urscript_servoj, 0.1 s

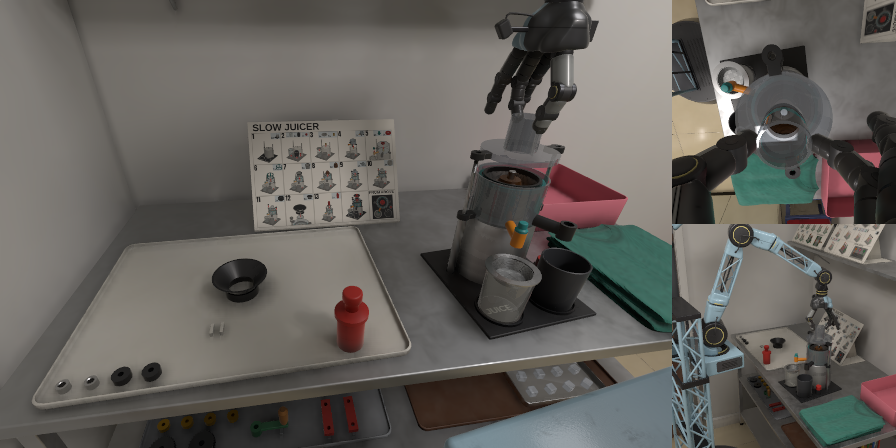R joints 13 14 -7 109 2 57 -8, 597 -190 362, 0 0 -100, 97 -23 0, 52, tips 0 -39 175, 30 95 176, 0 37 178, -30 95 176. Torso joints 580. Camera 83 333 500, 83 -24 -51, -28 -96 1
servoj([0.2318, 0.2432, -0.1262, 1.9085, 0.0373, 0.9955, -0.1402])
rq_move(168)
set_thumb([0.000, -0.039, 0.175])
set_index([0.030, 0.095, 0.176])
set_middle([0.000, 0.037, 0.178])
set_ring([-0.030, 0.095, 0.176])
set_torso([0.580])

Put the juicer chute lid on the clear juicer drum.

servoj([0.2321, 0.2567, -0.1263, 1.9243, 0.0400, 0.9659, -0.1381])
rq_move(193)
set_thumb([0.000, -0.017, 0.169])
set_middle([0.000, 0.002, 0.166])
set_ring([-0.030, 0.095, 0.177])
